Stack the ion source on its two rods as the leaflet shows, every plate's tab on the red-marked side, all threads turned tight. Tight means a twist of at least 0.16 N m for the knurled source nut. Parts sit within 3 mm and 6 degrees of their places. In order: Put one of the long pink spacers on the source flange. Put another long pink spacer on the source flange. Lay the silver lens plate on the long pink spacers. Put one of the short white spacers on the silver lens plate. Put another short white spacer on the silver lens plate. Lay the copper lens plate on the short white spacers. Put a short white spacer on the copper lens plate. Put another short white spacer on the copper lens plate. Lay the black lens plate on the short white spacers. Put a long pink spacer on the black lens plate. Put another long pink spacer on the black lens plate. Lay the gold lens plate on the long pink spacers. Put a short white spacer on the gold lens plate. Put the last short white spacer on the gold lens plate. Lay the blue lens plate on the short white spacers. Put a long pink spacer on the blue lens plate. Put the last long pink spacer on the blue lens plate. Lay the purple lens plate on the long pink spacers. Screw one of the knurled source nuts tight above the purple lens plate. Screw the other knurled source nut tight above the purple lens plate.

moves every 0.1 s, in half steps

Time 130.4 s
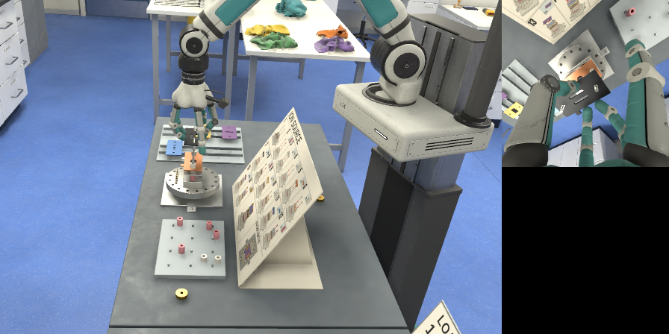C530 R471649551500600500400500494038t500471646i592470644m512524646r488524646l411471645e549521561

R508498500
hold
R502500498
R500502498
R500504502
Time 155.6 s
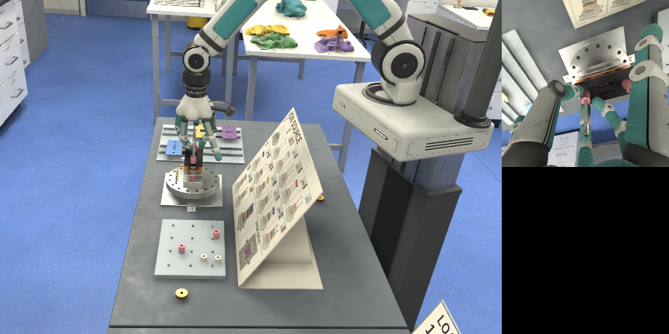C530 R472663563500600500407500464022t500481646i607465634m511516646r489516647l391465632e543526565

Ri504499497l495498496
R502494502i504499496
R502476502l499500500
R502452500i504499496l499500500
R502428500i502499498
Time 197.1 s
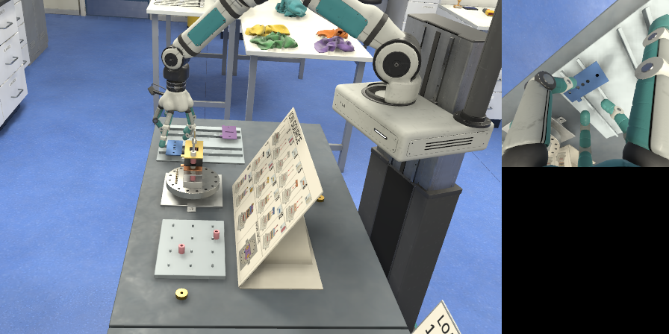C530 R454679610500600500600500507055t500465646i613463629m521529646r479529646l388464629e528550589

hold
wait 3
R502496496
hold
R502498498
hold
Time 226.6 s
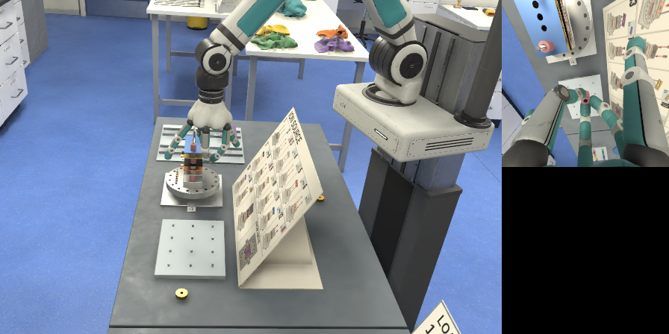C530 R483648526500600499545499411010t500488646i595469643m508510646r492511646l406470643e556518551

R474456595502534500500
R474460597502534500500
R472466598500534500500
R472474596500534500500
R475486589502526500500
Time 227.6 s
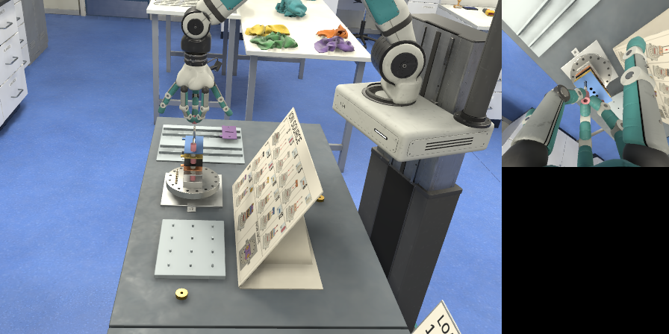C530 R472642563501600499505499400010t500488646i595469643m508510647r492511646l408470644e553518566

hold
Rm494494495r505494496
hold
hold
R502500500t500512493m492491493r507491494
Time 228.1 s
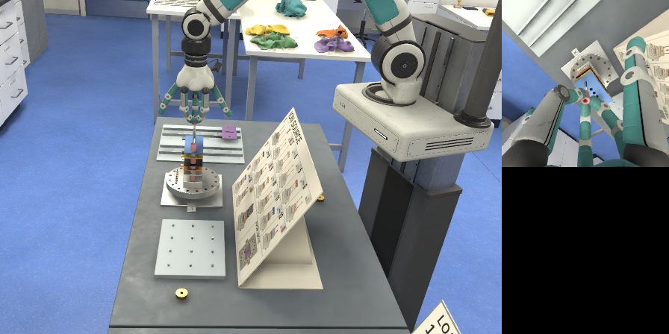C530 R472642563500600500505500400010t500488646i595469643m508510646r492511646l408470644e553518565

R504502500t500513492m492490493r508491494
R504506500
R502508502m491490493
R500510502r508490493
R502510502
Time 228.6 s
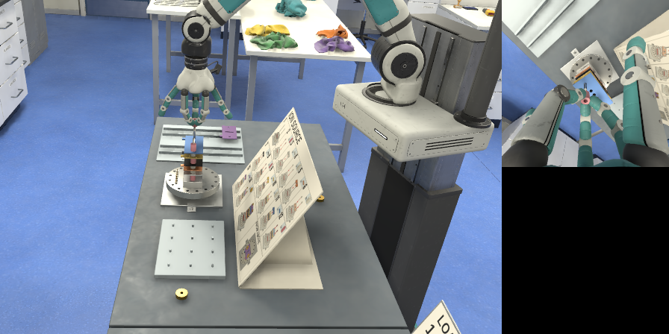C530 R472644563500600500505500400009t500489646i595469643m508510646r492511647l408470644e552519565

R502510500
R502510500
R502510500
R502508502
R502508502
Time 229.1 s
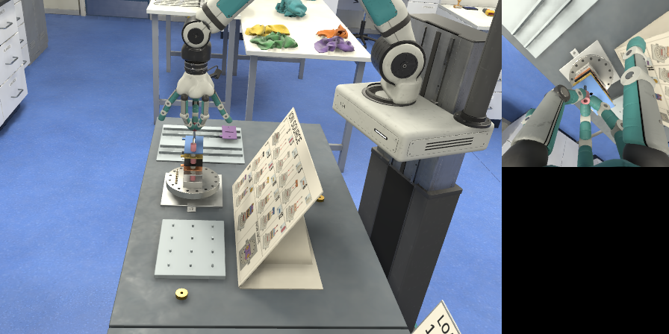C530 R472647563500600500505500400009t500489646i595469643m508510646r492511647l408470644e551520565

R502510502
R502508500
hold
hold
hold
R502508502
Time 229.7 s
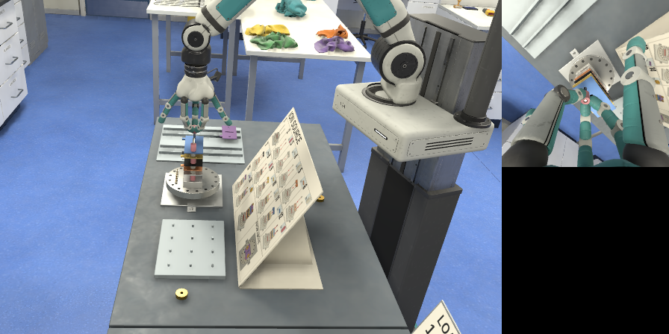C530 R472649563500600500505500400009t500489646i595469643m508510646r492511647l408470644e550520565

R502518502
R502520502
R502516500t500509495i504499497m493492494r506492495
Rt500503498i501500499m497497498r502497498
R502502500t500499500i501500500m500501500r500501500
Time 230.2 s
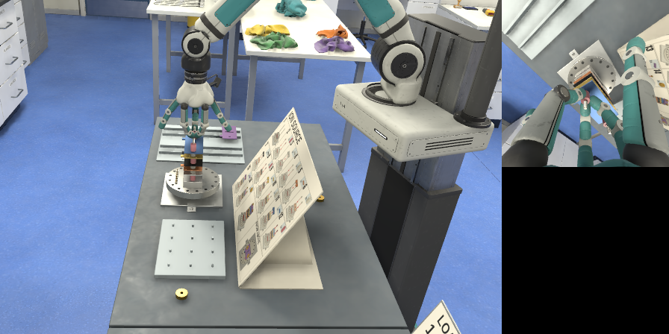C530 R472653563500600500505500400010t500488646i594470644m508510646r492511647l408470644e547522565

Rr500501500
Rm501501500r500501500
Rt500500499m501501500r499501500
Rt500497500i504499498m502503500r498503500l496499498
Rt500494500i508497494m503505500r497504500l491497494
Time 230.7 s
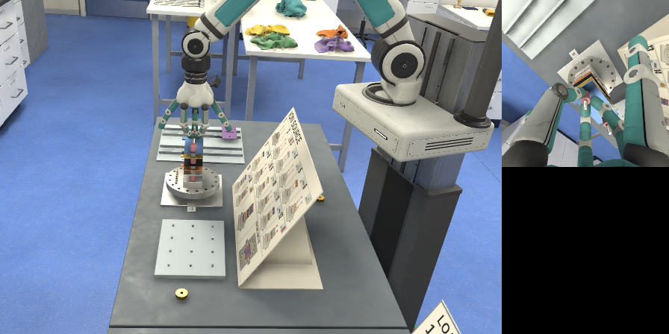C530 R472653563500600500505500400016t500485646i597469642m510513647r490514647l406469643e547522565

Ri512496491m502504500l486496490
Ri508497494m501502500l486496490
Ri513496489r499500500l488496491
Ri509497492l492497494
hold
Ri506498495l498500498
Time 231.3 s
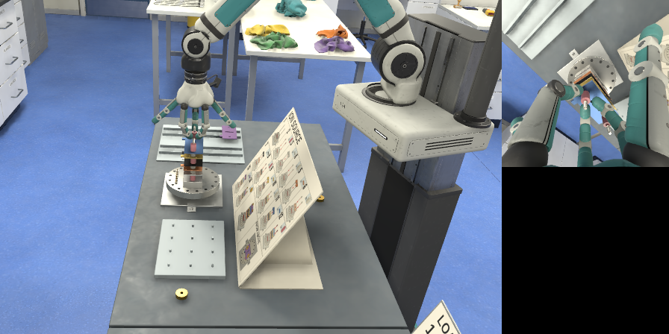C530 R472653563500600500505500400023t500481646i607465634m511516647r488516647l389464631e547522565

Rl498500498
R502494502i505498495
R502478502l497499497
R502458502t500498500i503499497m501502500r499502500
R504446506t500495500m503504500r497504500
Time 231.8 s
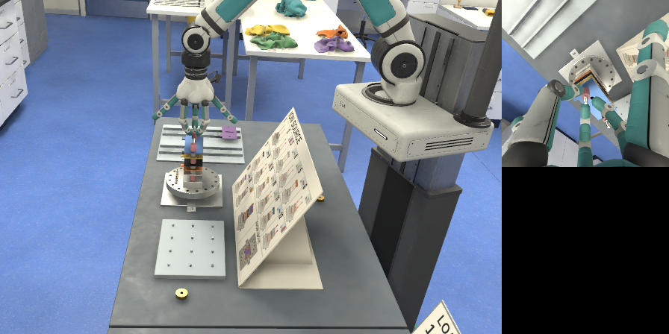C530 R472649563500600500505500400023t500480646i610464632m511516647r488516647l389464631e550520565

R505444514500504502500t500491500m505507500r495507500
R514462541500516500500t500489500m507509500r494509500
R522484567500530500500t500489500i503499497m507510500r493510500
R527506590500544500500t500492500m506508500
R528518600500554500500
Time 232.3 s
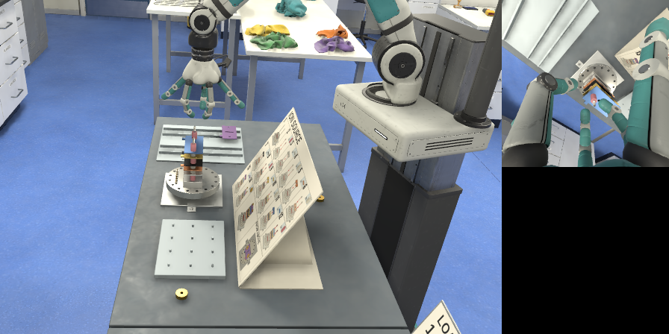C530 R475642576499600500485500401051t500466646i611464631m519527646r480527647l389464631e556516570

R530528602500558498500m502502500
R530532600502558500500
R530536598502558500500
R530538598500558500500
R530540598500558500500
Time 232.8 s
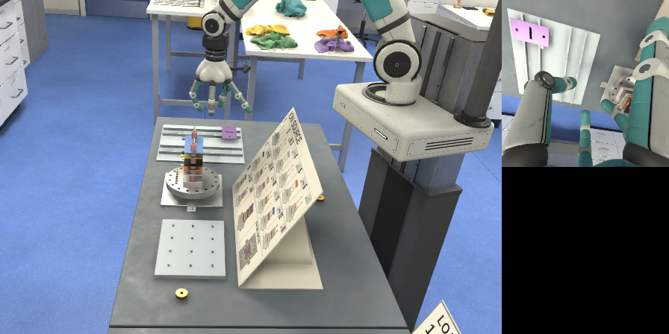C530 R483651603500600499435499424055t500464646i612464630m521529646r479529647l389464631e554519582

R528542596502556500500
R528544594502556500500
R528546594502558500500
R528548592502558500500
R529552588502556500500
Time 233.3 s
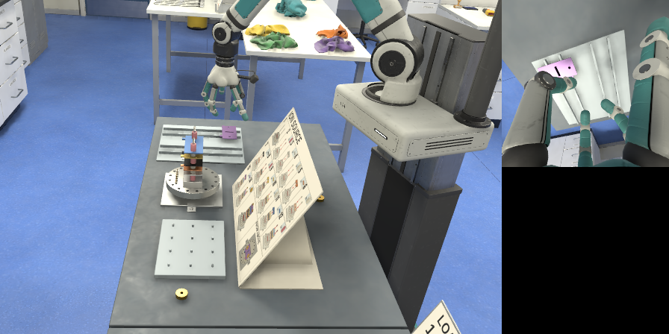C530 R490664629500600500405500468055t500464646i612464630m521529646r479529647l389464631e550526596

R527556584500550500500
R524556574500540500500
R515550547502522500500
R509538523502508500500
R504522506
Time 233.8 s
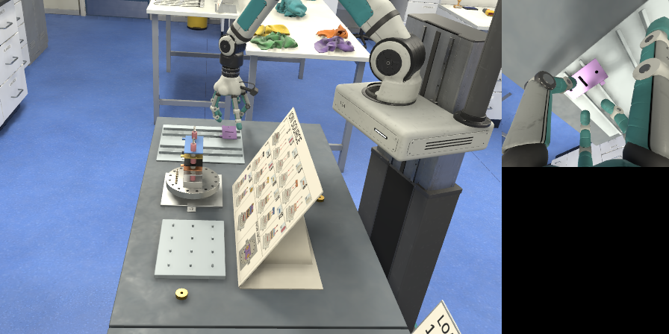C530 R494678645500600499400500497055t500464646i612464630m521529646r479529647l389464631e546536607

hold
R502500498
hold
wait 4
R502498496
hold
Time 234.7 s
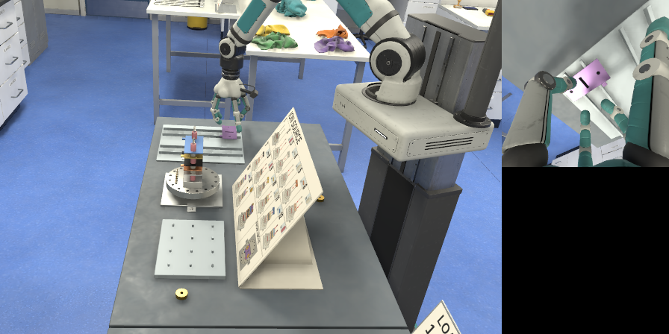C530 R494679645500600500400500497055t500464646i612464630m521529646r479529647l389464631e546537608

hold
hold
R504508496500498500500
R506520496
R504532496500498500500
R502536498500496502500
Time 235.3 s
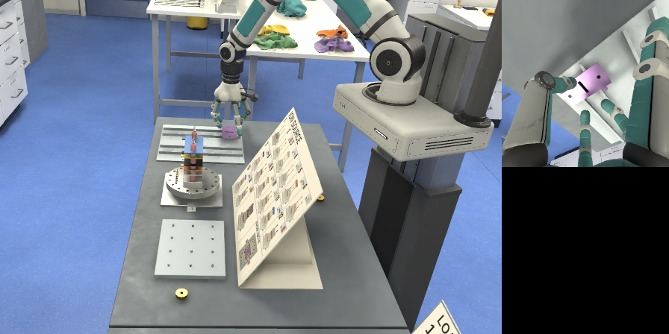C530 R495683644500600500400500496055t500464646i612464630m521529646r479529647l389464631e544539609

R502532498
R504522500
R504510500
R502502498
hold
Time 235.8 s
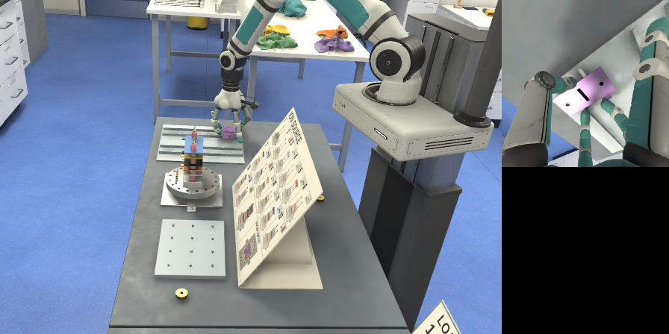C530 R495689644500600499400500495055t500464646i612464630m521529646r479529647l389464631e543543610

hold
Rt500501500i501500499m499499500r501498500l498499498
Rt500504500m497496500r503496500
hold
R502498500t500504500r503496500
Rt500504500i502499498m497496500r503496500
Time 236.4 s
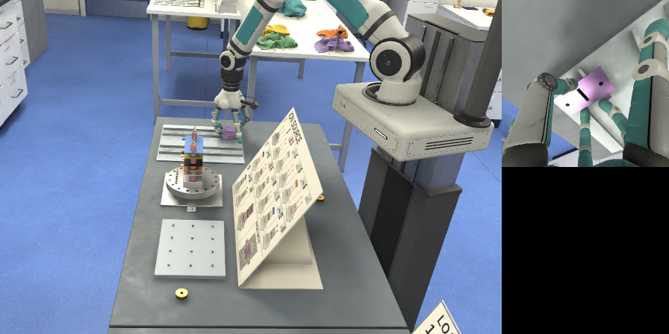C530 R495689644500600500400500495047t500468646i611464631m518525646r482525647l387463629e543543610

Rt500504500r503496500
Rt500504500m497496500r504495499
Rt500504500m500501500r500499499
Rt500502499m498498499r502496498
Rt500508496i499500501m495493496r505491496l502501502
Rt500514493i495501504m492488494r509487493l505502505
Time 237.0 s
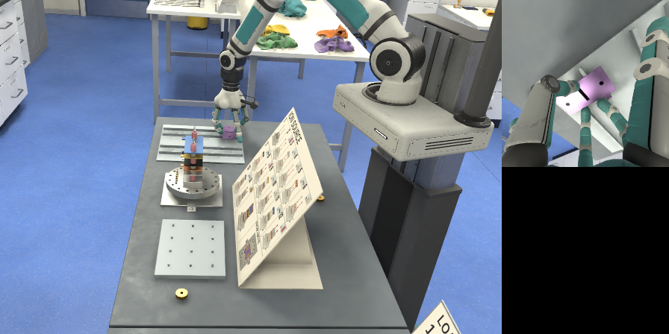C530 R495689645500600500400500495042t500471646i612464630m516524647r483524647l388463630e543543610

Rt500516492i493502506m492487493r510486492l508503507
Ri493502506r509486493l508502506
Ri494502505l507502505
Ri494502505l506502505
Rl506502504
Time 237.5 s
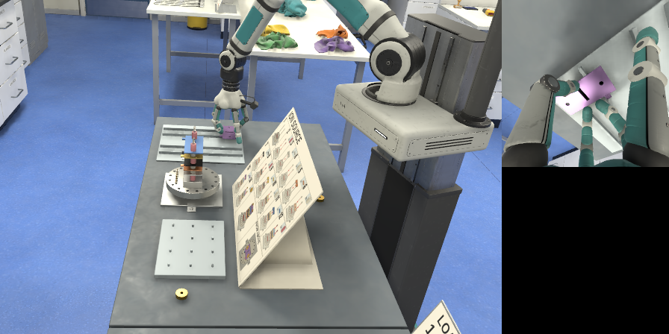C530 R495689644500600500400500495039t500471646i603466638m513524646r488524646l398467638e543543610

Rl506502504
hold
Rl504501502
hold
Rl504501502
Rl504501502
hold
R502496498
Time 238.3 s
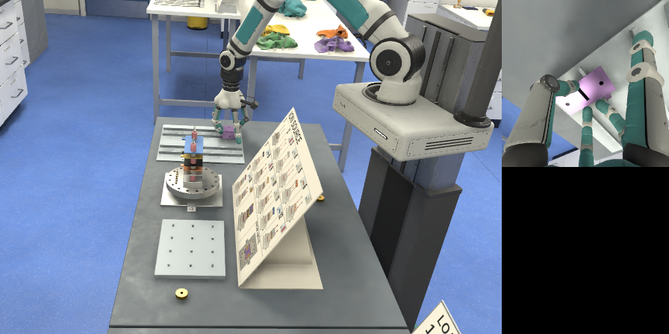C530 R495689644500600500400500495039t500471646i600467640m513524646r488524646l408470644e543543610

R502480498l502501501
R502458498
R501434490
R497418478
R490414459
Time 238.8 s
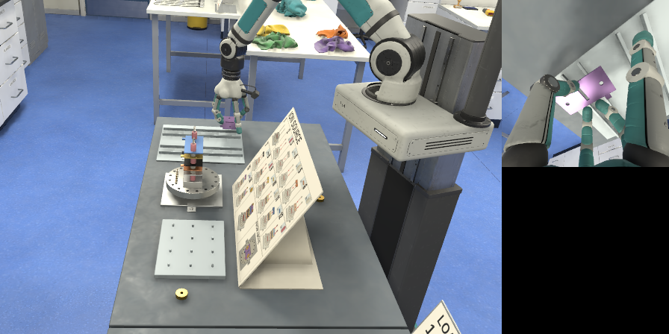C530 R494676642499600500400499495039t500471646i600467640m513523646r488523646l410471645e547534606

R486418441
R482426427500500498500
R479434419
R479442415
R479448411
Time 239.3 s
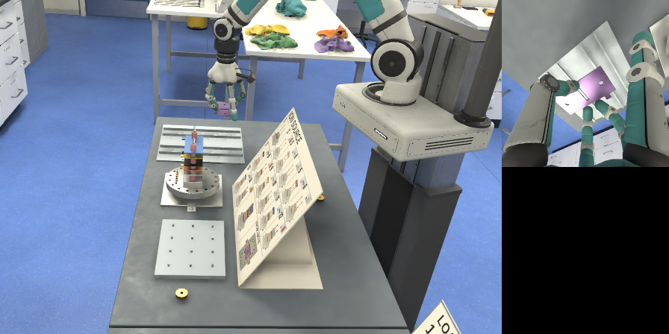C530 R489658623500600500400500495038t500471646i600467640m512523645r489523646l410471645e553522591

R478452408
R478456406
R476460406
R476462404
R476466404
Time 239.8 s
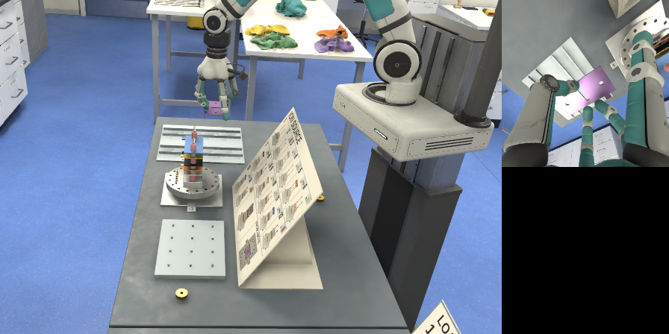C530 R482646598500600501400500495038t500471646i600467640m512523645r489523646l410471645e557517578

R476468404
R474472404
R476474402
R476480400
R476484402
